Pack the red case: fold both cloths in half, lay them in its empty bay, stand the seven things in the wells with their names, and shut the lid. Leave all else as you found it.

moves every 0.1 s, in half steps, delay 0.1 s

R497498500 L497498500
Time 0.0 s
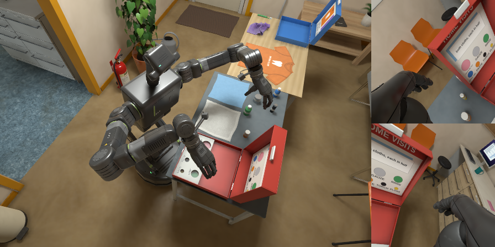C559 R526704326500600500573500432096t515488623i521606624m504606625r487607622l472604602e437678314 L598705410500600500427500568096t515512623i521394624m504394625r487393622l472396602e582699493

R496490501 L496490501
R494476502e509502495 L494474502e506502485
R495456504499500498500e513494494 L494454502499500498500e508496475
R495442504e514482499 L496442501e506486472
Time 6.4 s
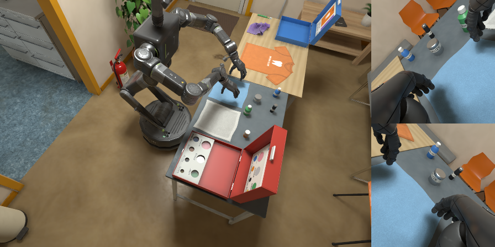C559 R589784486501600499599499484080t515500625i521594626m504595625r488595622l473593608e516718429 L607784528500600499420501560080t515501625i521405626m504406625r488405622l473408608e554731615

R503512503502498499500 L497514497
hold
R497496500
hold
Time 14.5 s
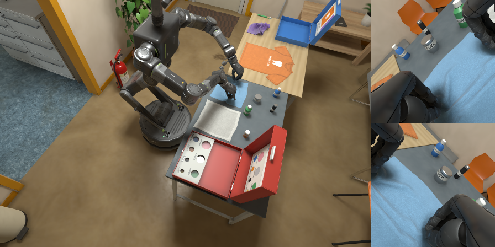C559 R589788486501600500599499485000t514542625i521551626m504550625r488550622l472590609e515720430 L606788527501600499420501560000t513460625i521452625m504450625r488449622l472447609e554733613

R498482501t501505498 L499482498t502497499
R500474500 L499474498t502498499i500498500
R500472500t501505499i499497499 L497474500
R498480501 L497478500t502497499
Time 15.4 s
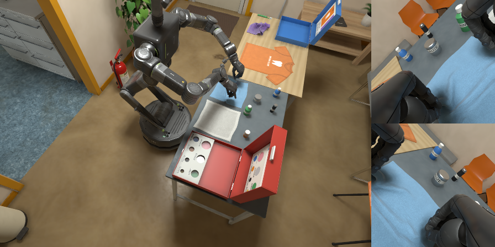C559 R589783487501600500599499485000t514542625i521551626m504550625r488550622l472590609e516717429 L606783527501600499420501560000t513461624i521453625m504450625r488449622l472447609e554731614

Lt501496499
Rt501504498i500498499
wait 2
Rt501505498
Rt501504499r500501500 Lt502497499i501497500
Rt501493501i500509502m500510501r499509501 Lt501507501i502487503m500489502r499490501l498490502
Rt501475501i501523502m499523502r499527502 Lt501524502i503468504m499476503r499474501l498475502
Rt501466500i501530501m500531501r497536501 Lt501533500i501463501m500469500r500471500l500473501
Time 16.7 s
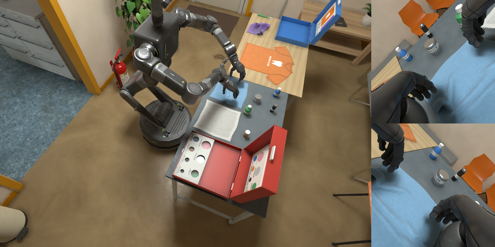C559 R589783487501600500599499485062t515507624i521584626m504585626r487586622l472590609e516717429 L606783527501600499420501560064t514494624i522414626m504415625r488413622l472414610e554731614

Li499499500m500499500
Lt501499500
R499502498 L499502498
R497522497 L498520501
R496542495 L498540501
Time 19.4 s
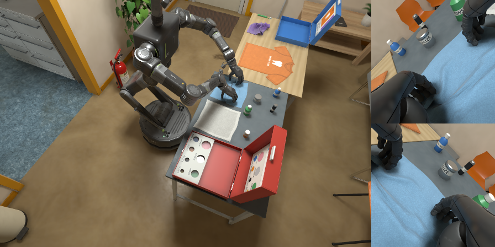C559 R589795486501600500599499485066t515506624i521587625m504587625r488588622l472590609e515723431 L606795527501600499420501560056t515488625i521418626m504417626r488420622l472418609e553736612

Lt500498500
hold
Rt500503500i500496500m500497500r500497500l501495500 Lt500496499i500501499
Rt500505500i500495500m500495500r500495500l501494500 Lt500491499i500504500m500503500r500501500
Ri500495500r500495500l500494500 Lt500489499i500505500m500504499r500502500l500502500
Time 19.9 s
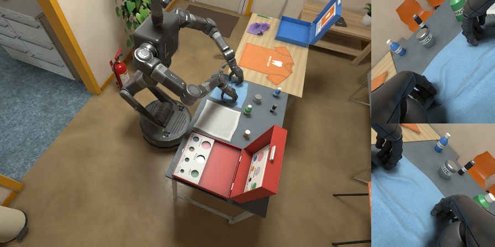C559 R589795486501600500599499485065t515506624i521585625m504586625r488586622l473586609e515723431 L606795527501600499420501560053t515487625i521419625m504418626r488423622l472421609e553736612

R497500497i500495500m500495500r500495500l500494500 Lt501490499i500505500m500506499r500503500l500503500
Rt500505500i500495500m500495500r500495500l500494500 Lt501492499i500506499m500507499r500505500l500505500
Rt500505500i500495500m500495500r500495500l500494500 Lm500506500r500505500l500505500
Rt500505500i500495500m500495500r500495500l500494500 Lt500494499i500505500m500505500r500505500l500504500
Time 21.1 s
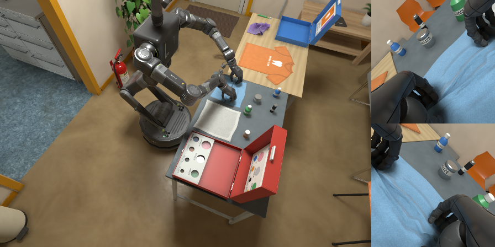C559 R589795486501600500599499485040t515514625i521566625m504571626r488567622l472564609e515723431 L606795527501600499420501560022t515471624i521435625m504433625r488438622l473436609e553736612

Rt500507500i500495500m500494500r500495500l500495500 Lt500495500i500504500m500506500r500505500l500505500
Rt500507500i500495500m500494500r500495500l500495500 Lt500496500i500505500m500506499r500504500l500505500
Rt500508500i500495500m500494500r500495500l500495500 Lt500495500m500506499r500505500l500505500
Rt500509500i500495500m500494500r500495500l500495500 Lt500495500i500505500m500506500r500505500l500505500
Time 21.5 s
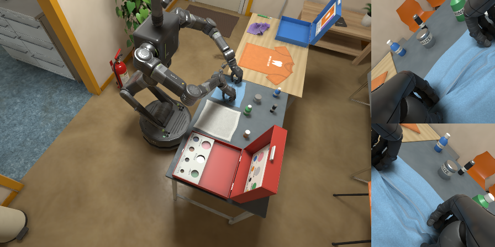C559 R589795486501600500599499485028t515519625i521560626m504563626r488561622l472558609e515723431 L607795527501600499420501560012t515467625i521440625m504439625r488444622l472442609e553736612

Rt500509500i500494500m500494500r500495500l500495500 Lt500494500i500505500m500505500r500505500l500505500
Rt500509500i500494500m500494500r500495500l501495500 Lt500493500i500506500m500505500r500505500l500506500
Rt500510499i500494499m500494499r500495500l501495500 Lt499493499i500506499m500506499r500505500l500505500
Rt500511499i500494499m500494499r500494500 Lt499492499i500507499m500506499
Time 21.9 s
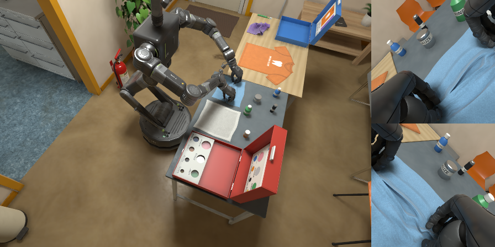C559 R589795486501600500599499485014t515526626i521553626m504556626r488554622l472552609e515723431 L607795527501600499420501560003t516462625i521445626m504444626r488451622l472449610e553736612

Rt500510499i500495499m500494500r500494500 Lt499492499i500507499m500507499
Rt500504499i500496499m500495500r500495500 Lt500496499m500502499
Rm500495500 Lt500493498i500504499m501503499
R497500500t501508498m500499499 Lt500488496i499506498m501504498
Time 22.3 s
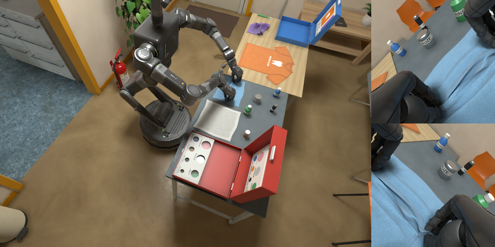C559 R589795486501600500599499485002t515533625i521549625m504550626r488548622l473549609e515723431 L607795527501600499420501560000t516462626i521448626m503446626r488453622l472451609e553736612

Rt501513497i499496499m500499498 L496500501t500483495i499508497m501506498
R496498501t501515496m500499498
Ri499495498 L497496503
R498490501 L496490501m500505498
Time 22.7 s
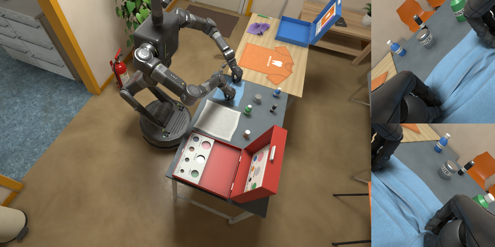C559 R589795486501600500599499485000t515535625i521550625m504551625r488547622l473549609e515723431 L606794527501600499420501560000t515460626i521447626m504447626r488453622l472451609e553736613

R498482501i500494498 L497482500
R498470501 L499472498
R497466500 L499466498
R498462501 L496462498
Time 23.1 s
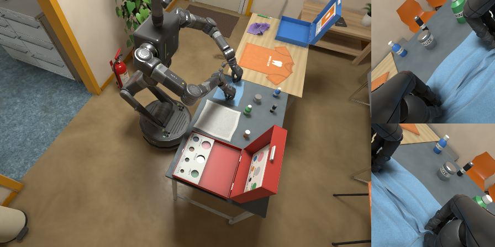C559 R589792486501600500599499485000t515535625i521549625m504551625r488547622l473549609e515721430 L606791527501600499420501560000t515460626i521447626m504448626r488453622l472451609e553734613

R498462501m501496499 L496462498
R498464501 L497464497
R500470500 L497470497
R500480500m500496498 L497480497
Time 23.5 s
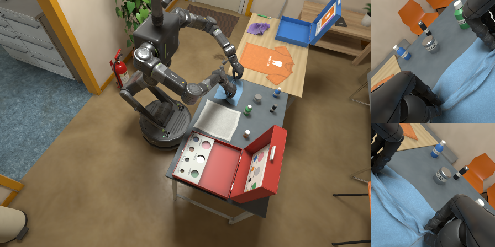C559 R589785487501600500599499485000t515535625i521549625m505551626r488547622l473549609e516718429 L606785527501600499420501560000t515460626i521447626m504448626r488453622l472451609e554732614

hold
hold
R497498500
hold
R497484500 L497484500
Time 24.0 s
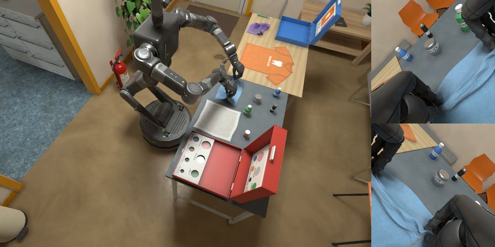C559 R589784487501600500599499485000t515535625i521549625m504550626r488547622l473549609e516717429 L606783527501600499420501560000t515460626i521447626m504448626r488453622l472451609e554732614

R497458500 L497458500
R499432498 L497432500
R497418497 L499416498
R497414497 L497414500
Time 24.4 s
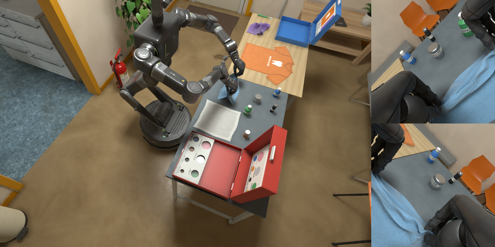C559 R589773487501600500599499485000t515535625i521549625m504550626r488547622l473549609e517711428 L606773527501600499420501560000t515460626i521447626m504448626r488453622l472451609e556728615

R497412500 L497412500
R497416500 L497416500
R497420500 L499420498e516464500
R499430498 L499430498e515470496
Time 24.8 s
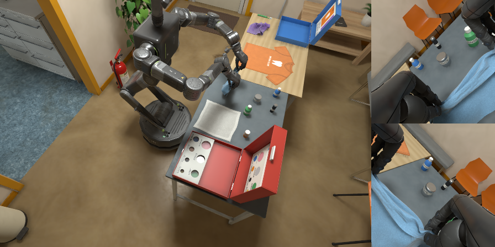C559 R589758487501600500599499485000t515535625i521549625m504550626r488547622l473549609e517703426 L606758527501600499420501560000t515460626i521447626m504448626r488453622l472451609e558723615

R497440500 L496442498
R497460500 L496460498
R497478500 L497478500
hold
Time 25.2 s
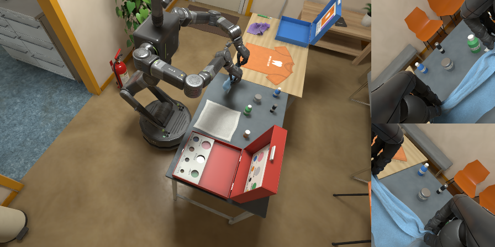C559 R589749487501600500599499485000t515535625i521549625m504550626r488547622l473549609e517698426 L606749527501600499420501560000t515460626i521447626m504448626r488453622l472451609e560719614

hold
hold
hold
hold
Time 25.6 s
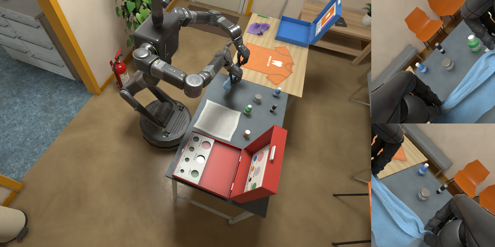C559 R589749487501600500599499485000t515535625i521549625m504550626r488547622l473549609e517698426 L606749527501600499420501560000t515460626i521447626m504448626r488453622l472451609e560719614

B501497499
B503489495
B507478489
B510467484
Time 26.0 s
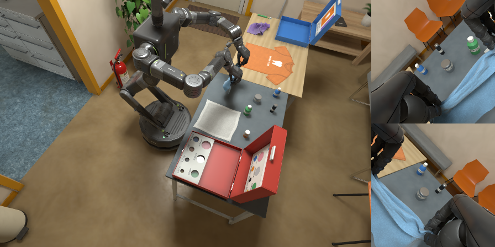C559 R588749482501600499599499483000t515535625i521549625m504550626r488547622l473549609e515698421 L606749522501600499421501561000t515460626i521447626m504448626r488453622l472451609e561720608

L497496487502502499500 B513457479
B515448475
B517441472
L497498503 B519436470
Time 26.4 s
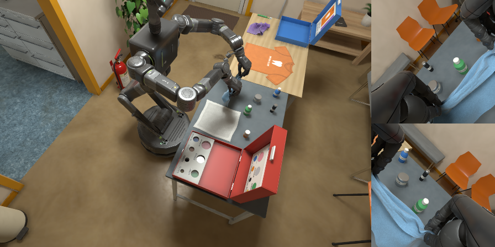C559 R582749451501600500597499476000t515535625i521549625m504550626r488547622l473549609e505698396 L602749489501600499426501567000t515460626i521447626m504448626r488453622l472451609e564720580

B519434468
B519434468
B519434468
B518438471
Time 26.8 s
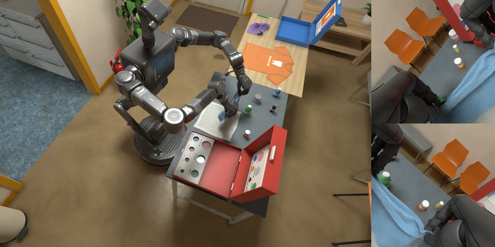C559 R571749412501600500595499468000t515535625i521549625m504550626r488547622l473549609e489698365 L594749449501600499432501573000t515460626i521447626m504448626r488453622l472451609e564719543

B517443472
B514451476
B512459480
B509468485
